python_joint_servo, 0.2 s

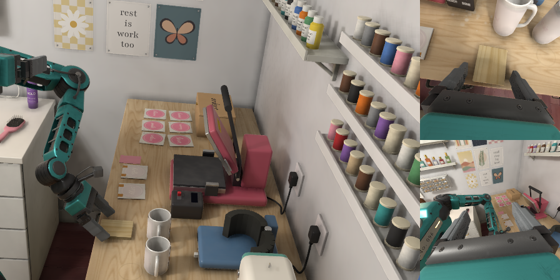R joints 60 29 -9 124 -73 78 -5, 335 -58 530, 5 98 -20, 100 -4 6, 94. L joints 69 31 -114 107 -164 74 110, 469 122 24, 66 8 -74, 12 -99 0, 94. Torso joints 163. Camera 727 -907 869, -1 88 -47, 99 7 11
right.servo_j([1.042, 0.501, -0.164, 2.163, -1.280, 1.368, -0.084])
right.gripper.move(0.094)
left.servo_j([1.212, 0.540, -1.988, 1.873, -2.862, 1.288, 1.925])
left.gripper.move(0.094)
torso.move(0.163)

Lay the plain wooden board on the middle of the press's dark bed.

right.servo_j([1.042, 0.501, -0.164, 2.163, -1.280, 1.369, -0.083])
left.servo_j([1.224, 0.526, -2.019, 1.860, -2.861, 1.277, 1.950])
